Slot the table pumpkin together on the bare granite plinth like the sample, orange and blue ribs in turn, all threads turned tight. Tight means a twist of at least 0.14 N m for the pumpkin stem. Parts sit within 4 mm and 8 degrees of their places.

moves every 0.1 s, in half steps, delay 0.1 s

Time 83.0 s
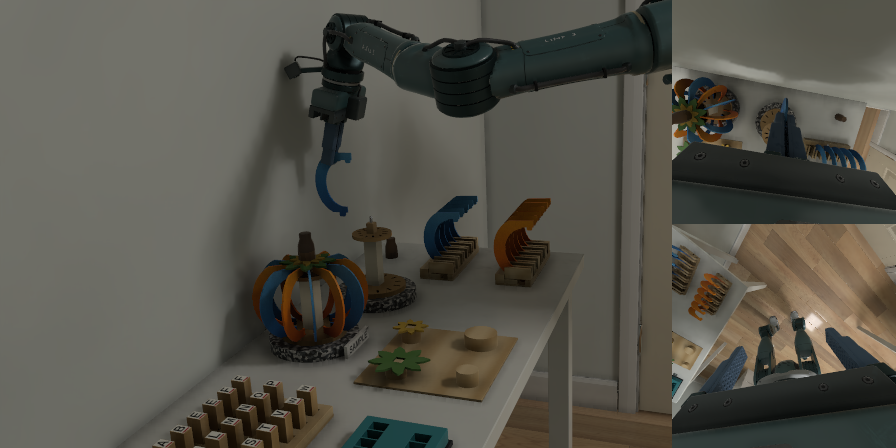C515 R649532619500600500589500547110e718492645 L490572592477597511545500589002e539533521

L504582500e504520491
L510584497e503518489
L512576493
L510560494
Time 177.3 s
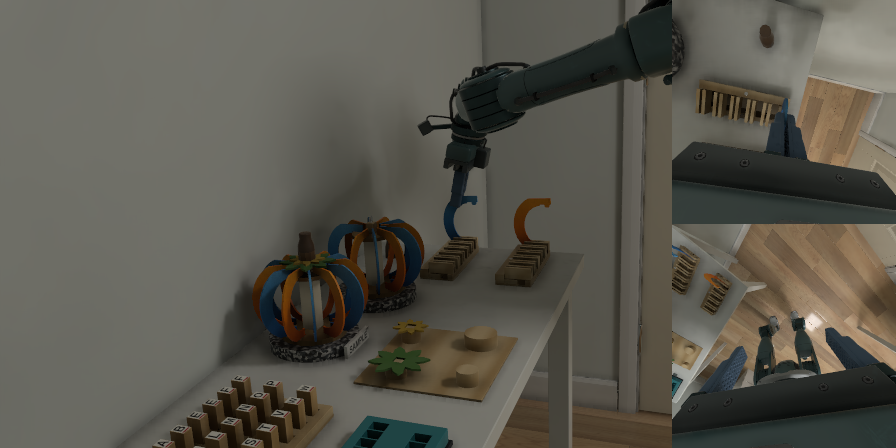C515 R649532619500600500589500547110e718492645 L548604639480598509542500591002e554544560

hold
L500464500
L500426500
L497402499e486456499
L493396495500496500500e485450497
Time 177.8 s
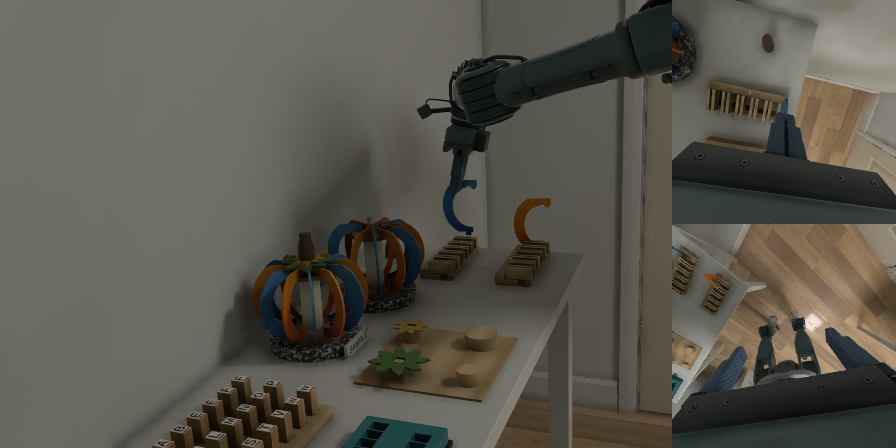C515 R649532619500600500589500547110e718492645 L548591639480598509542500591002e552538560

L479400480500490500500
L464414461500482500500
L446438441500474500500
L431464429500466500500
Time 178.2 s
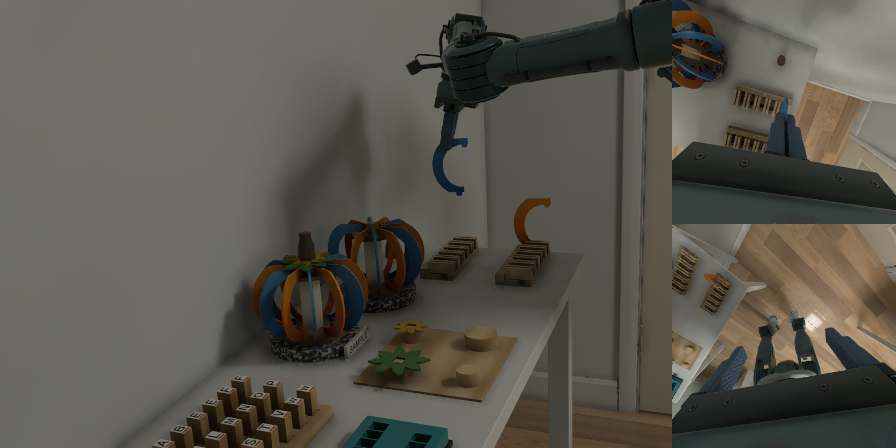C515 R649532619500600499589500547110e718492645 L540572631479598507530499596002e547530553

L425482421500464500500
L424490419499464503500
L425492418499462503500e477486435
L425494418499462503500
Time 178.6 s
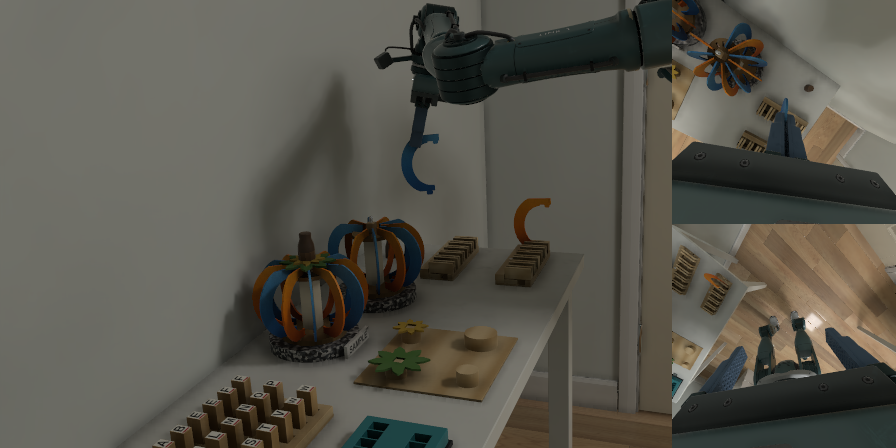C515 R649532619500600499589500546110e718492645 L524569613477597501501499600002e541529538

L425492418498464501500
L424492419498464501500
L424494419499462503500
L425494418499462503500
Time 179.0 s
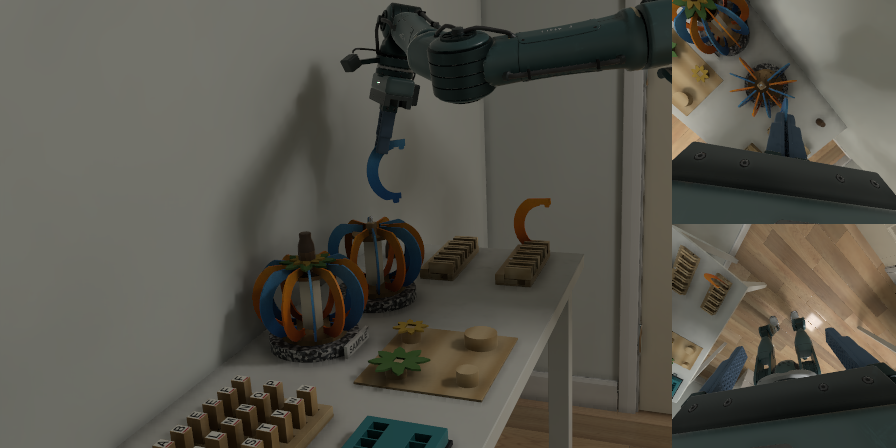C515 R649532619500600499589500547110e718492645 L508567594477597494473499596002e539527526

L425492418501464502500
L427494422499466503500
L443504436499472503500
L461514456498480501500
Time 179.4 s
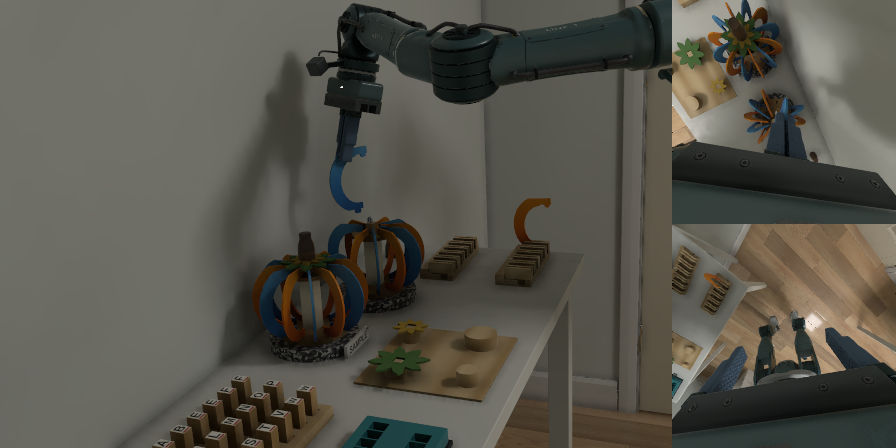C515 R649532619500600500589500547110e718492645 L493567577478597488449499586002e538526518

L478512478498488501500
L493504495500496500500
hold
hold
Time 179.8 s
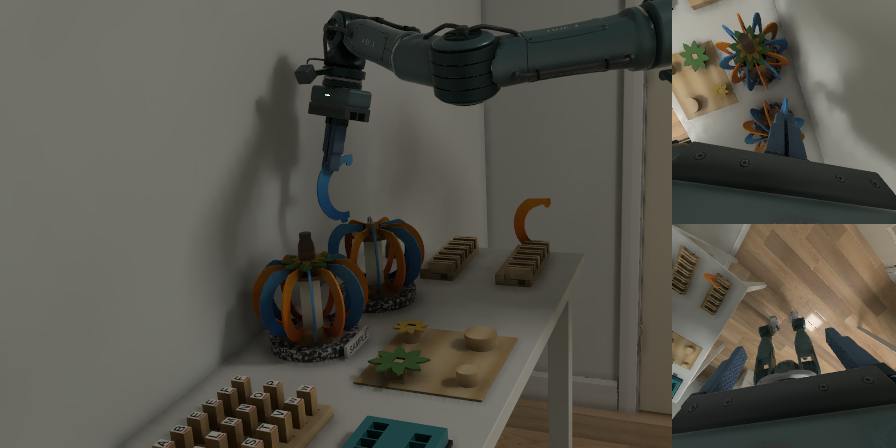C515 R649532619500600500589500547110e718492645 L490568574479597487445499584002e539526517

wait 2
L502526499
L502554499e500506493
L501574502
L504582502
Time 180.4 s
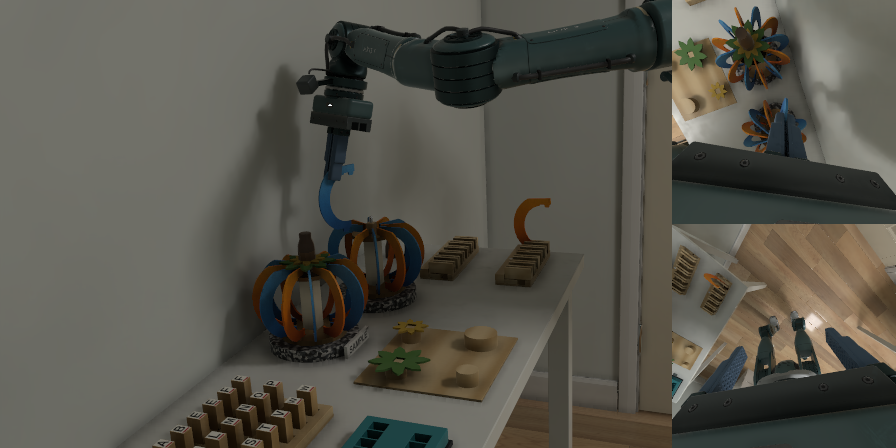C515 R649532619500600500589500547110e718492645 L491576574478597487445499584002e539528516

L509584504
L511576507
L510560506
L506542503
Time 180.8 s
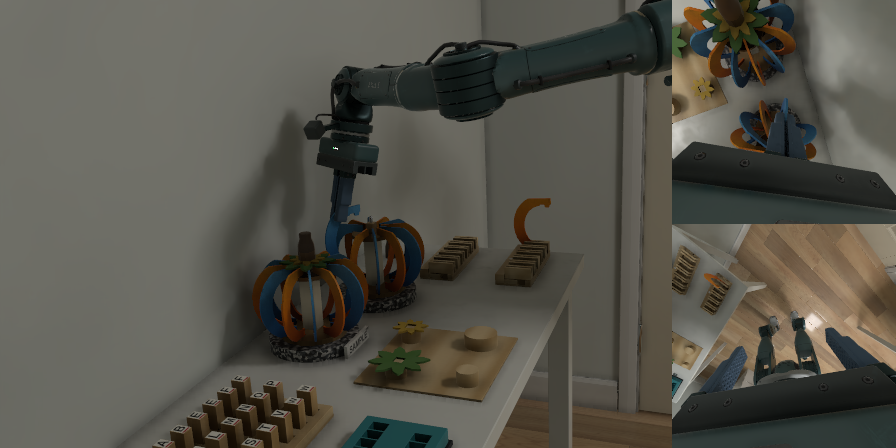C515 R649532619500600500589500547110e718492645 L492593575478597486445499584002e539533517

L503520501
hold
L500500500
hold
hold
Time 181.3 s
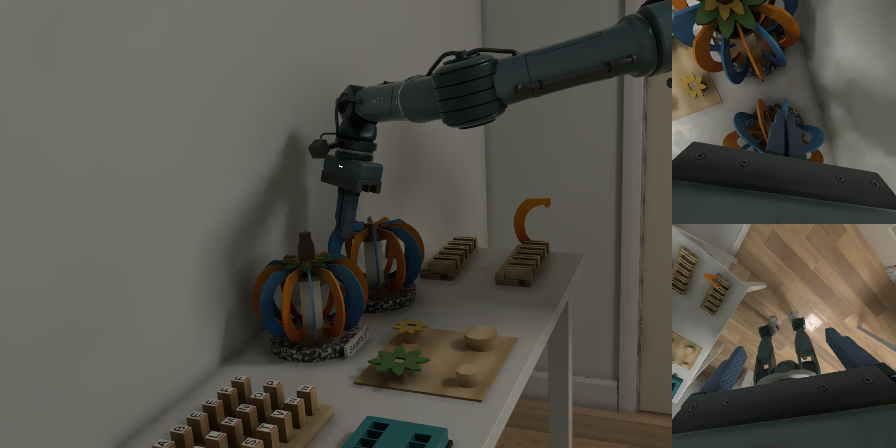C515 R649532619500600500589500547110e718492645 L493597576478597487445499584002e540534518

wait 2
L500506500
L500512500
L500514500
L500514500
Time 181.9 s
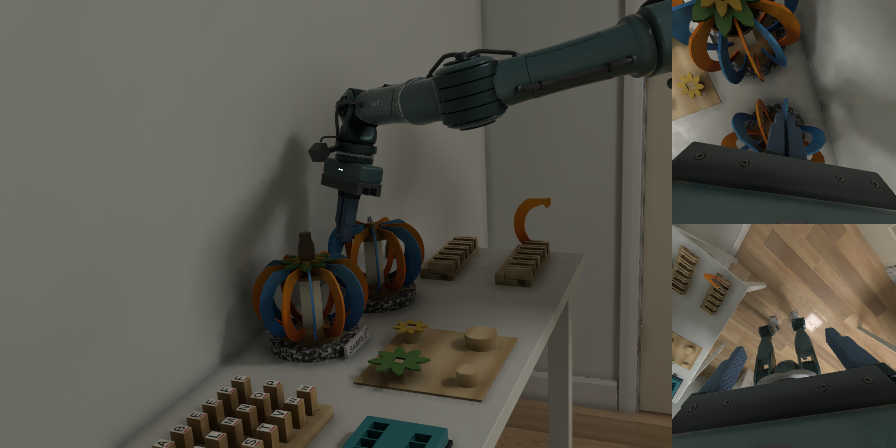C515 R649532619500600500589500547110e718492645 L493599576478597487445499584002e540535518

hold
hold
hold
L500502500500500500511
hold
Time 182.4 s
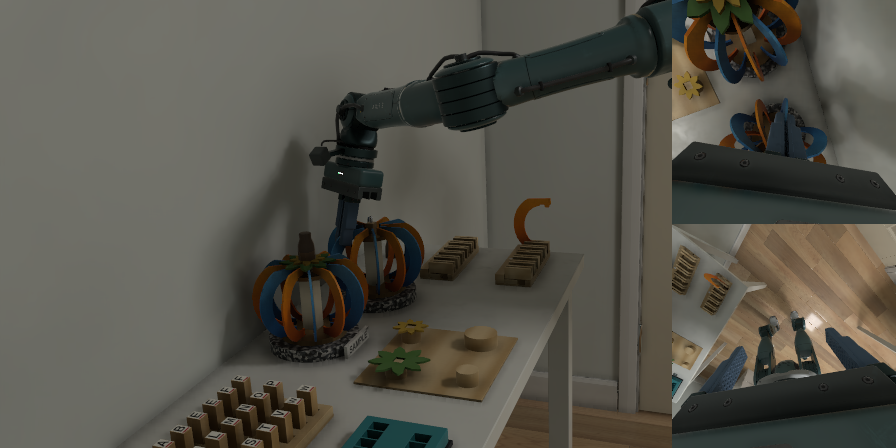C515 R649532619500600500589500547110e718492645 L493600576478597487445499584004e540535518

hold
hold
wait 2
L501466502500502500500
L508436507500504500500
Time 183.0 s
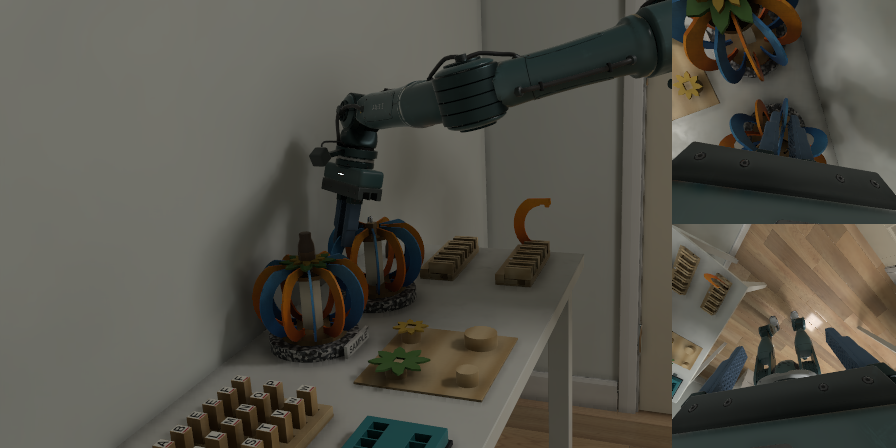C515 R649532619500600500589500547110e718492645 L493600576478597486445499584013e540535518

L537438520500512500500
L568460537501522497500
L584486546501528497500e499494503
L591502549499530498500
